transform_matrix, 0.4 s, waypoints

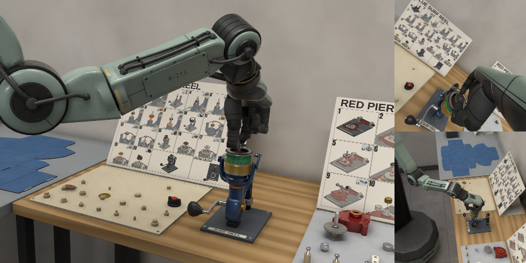R 702 157 184, 2 2 -100, 65 76 3, 11, tips 23 34 129, 23 77 131, 8 53 82, -13 50 73. Base. Camera 360 -660 440, 28 93 -25, 96 -28 5
matrix: -0.758 0.652 0.022 0.702 0.652 0.758 0.021 0.157 -0.003 0.030 -1.000 0.184; gripper: 0.011; thumb: 0.023 0.034 0.129; index: 0.023 0.077 0.131; middle: 0.008 0.053 0.082; ring: -0.013 0.050 0.073
base: 0.000 0.000 0.000

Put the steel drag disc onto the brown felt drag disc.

matrix: -0.763 0.646 0.018 0.702 0.646 0.763 0.024 0.157 0.002 0.030 -1.000 0.176; gripper: 0.008; thumb: 0.023 0.036 0.128; index: 0.024 0.075 0.130; ring: -0.013 0.050 0.072
